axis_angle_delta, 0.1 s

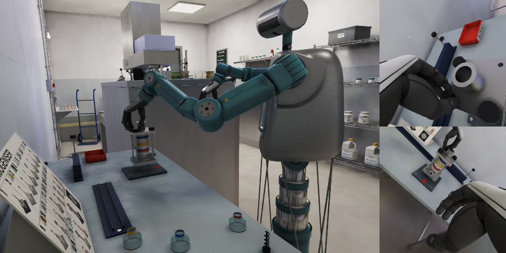R 421 -128 258, 0 0 -100, 70 71 0, 38, tips 14 20 124, 24 73 125, 7 73 125. L 640 259 207, 0 0 -100, -99 -10 0, 14, tips 21 -34 123, 24 -63 125, 6 -64 125. Base. Camera 90 1162 393, 32 -93 -18, -95 -32 -3

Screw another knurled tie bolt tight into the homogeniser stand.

right position: 0.0 0.0 0.0; thumb: 0.0 0.0 0.0; middle: 0.0 0.0 0.0
left position: -0.1 0.0 0.0; rotation: 0.00 0.00 -1.00 19.3; gripper: 0.0; thumb: -0.3 -2.5 -1.1; index: -0.3 1.7 -0.6; middle: 0.0 1.4 -0.6
base: 0.0 0.0 0.0
